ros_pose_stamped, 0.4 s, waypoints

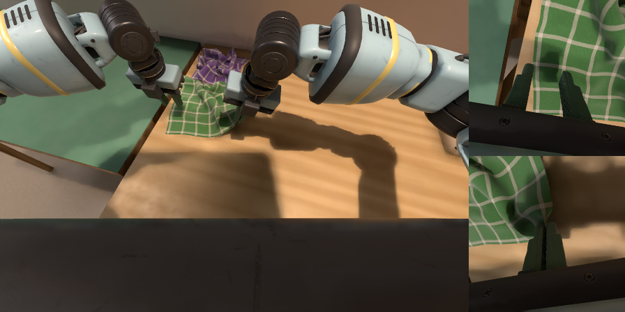R 510 -14 858, 17 23 -96, -10 -96 -25, 2. L 576 177 846, 19 -4 -98, -20 -98 0, 33. Base. Head 0 62. Camera 201 0 1220, 47 0 -88, 0 -100 0
right_pose: {position: {x: 0.5103, y: -0.0144, z: 0.8583}, orientation: {x: -0.987, y: 0.060, z: -0.079, w: 0.124}}
right_gripper: {position: 0.0023}
left_pose: {position: {x: 0.5757, y: 0.1771, z: 0.8456}, orientation: {x: 0.990, y: -0.101, z: 0.098, w: 0.009}}
left_gripper: {position: 0.0333}
base: {forward: 0.0000, left: 0.0000, turn_left: 0.000}
head: {pan: 0.000, tilt: 1.080}

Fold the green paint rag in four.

right_pose: {position: {x: 0.5104, y: -0.0145, z: 0.8584}, orientation: {x: -0.987, y: 0.060, z: -0.079, w: 0.124}}
right_gripper: {position: 0.0000}
left_pose: {position: {x: 0.5641, y: 0.1769, z: 0.8403}, orientation: {x: 0.992, y: -0.088, z: 0.094, w: 0.007}}
base: {forward: -0.0001, left: -0.0002, turn_left: 0.000}
